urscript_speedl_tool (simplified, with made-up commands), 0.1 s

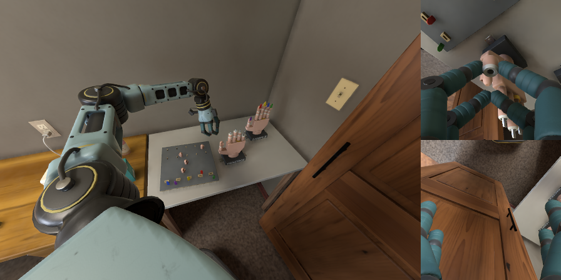R 365 46 67, 0 100 0, -78 0 63, 112, tips 19 -66 131, 19 66 131, -19 66 131, -19 -66 131. L 13 454 497, 28 95 -12, 41 0 91, 12, tips 19 14 130, 19 -14 131, -19 -6 128, -19 6 128. Base. Head 39 46. Camera 651, 0 72 70, 100 0 0

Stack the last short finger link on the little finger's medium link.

right: speedl(in_tool([0.000, 0.000, 0.000, 0.00, 0.00, 0.00]), a=5)
right: rq_move(0)
right: set_thumb([0.000, 0.000, 0.000])
right: set_index([0.000, 0.000, 0.000])
right: set_middle([0.000, 0.000, 0.000])
right: set_ring([0.000, 0.000, 0.000])
left: speedl(in_tool([-0.174, 0.056, -0.077, -0.24, -0.03, -0.68]), a=5)
left: rq_move(255)
left: set_thumb([0.000, 0.000, 0.000])
left: set_index([0.000, 0.000, 0.000])
left: set_middle([0.000, 0.000, 0.000])
left: set_ring([0.000, 0.000, 0.000])
set_base([0.000, 0.000, 0.00])
set_head([0.00, 0.00])
